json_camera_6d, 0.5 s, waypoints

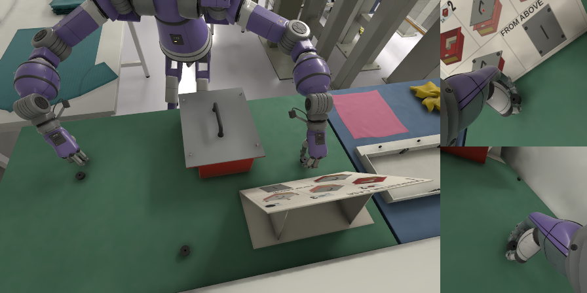R -513 41 798, -2 53 84, 64 66 -40, 21, tips 15 27 125, 24 62 125, 6 64 125, -10 42 57. L 322 51 814, -3 53 85, -17 -84 52, 22, tips 16 -27 124, 24 -64 125, 6 -64 126, -10 -42 56. Base. Camera 731, 2 -54 -84
{"right": {"position": [-0.513, 0.041, 0.798], "rotation": [0.767, -0.532, 0.359, 0.641, 0.656, -0.397], "gripper": 0.021, "thumb": [0.015, 0.027, 0.125], "index": [0.024, 0.062, 0.125], "middle": [0.006, 0.064, 0.125], "ring": [-0.010, 0.042, 0.057]}, "left": {"position": [0.322, 0.051, 0.814], "rotation": [-0.985, 0.131, -0.114, -0.171, -0.838, 0.518], "gripper": 0.022, "thumb": [0.016, -0.027, 0.124], "index": [0.024, -0.064, 0.125], "middle": [0.006, -0.064, 0.126], "ring": [-0.010, -0.042, 0.056]}, "base": [0.000, 0.000, 0.000]}

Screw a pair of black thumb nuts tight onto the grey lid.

{"right": {"position": [-0.509, -0.012, 0.715], "rotation": [0.762, -0.537, 0.362, 0.648, 0.651, -0.396], "gripper": 0.006, "thumb": [0.017, 0.039, 0.122], "index": [0.023, 0.055, 0.123], "middle": [0.006, 0.057, 0.122], "ring": [-0.010, 0.042, 0.056]}, "left": {"position": [0.324, -0.001, 0.731], "rotation": [-0.985, 0.131, -0.114, -0.171, -0.838, 0.519], "gripper": 0.007, "thumb": [0.016, -0.040, 0.121], "index": [0.023, -0.058, 0.124], "middle": [0.006, -0.057, 0.124], "ring": [-0.010, -0.042, 0.056]}, "base": [0.000, 0.000, 0.000]}
